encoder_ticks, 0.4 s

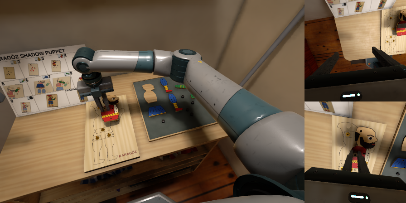R joints 79 5 -83 85 78 -94 79, 592 83 78, 0 0 -100, 0 -100 0, 17. L joints 104 64 -83 107 -78 107 -135, 529 410 295, 0 0 -100, 0 -100 0, 128. Torso joints 630. Base. Head -16 49. Camera 131 -19 602, 63 -18 -75, -28 -96 0
2948,2104,1099,3018,2941,974,2949,17,3233,2781,1106,3270,1161,3266,514,128,630,0,0,2048,1866,2602

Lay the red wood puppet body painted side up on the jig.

2938,2040,1078,2984,2928,993,2982,0,3234,2780,1107,3270,1162,3267,515,128,630,0,0,2048,1866,2602
